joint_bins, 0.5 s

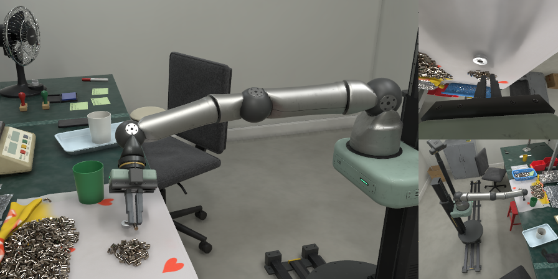R joints 12 89 71 27 -25 71 -95, 795 164 37, 8 73 -68, -98 -5 -17, 9. Torso joints 427. Base. Camera 887 1146 638, -25 -89 -38, -96 27 0

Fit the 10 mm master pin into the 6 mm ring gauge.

129 127 128 129 128 128 129 1 128 128 128 128
